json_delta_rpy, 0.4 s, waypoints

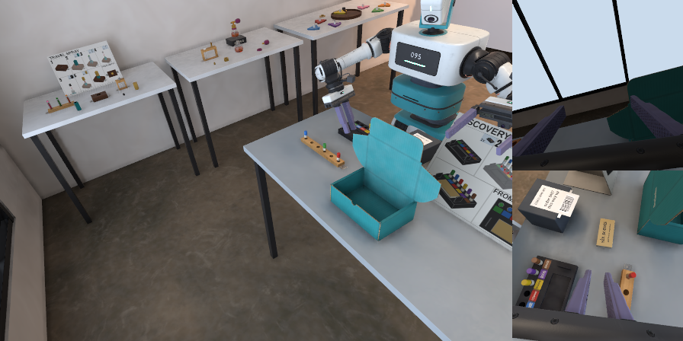R 472 -11 120, -6 45 -89, 100 10 -1, 26. L 481 472 308, 97 3 -23, 0 -99 -12, 128. Base. Camera 1302 870 875, -31 -72 -61, -86 49 -14

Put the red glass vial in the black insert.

{"right": {"position": {"x": 79.0, "y": 28.3, "z": -25.9}, "rotation": {"roll": 0.1, "pitch": -0.8, "yaw": -0.7}}, "left": {"rotation": {"roll": 0.0, "pitch": 0.0, "yaw": -0.1}}}
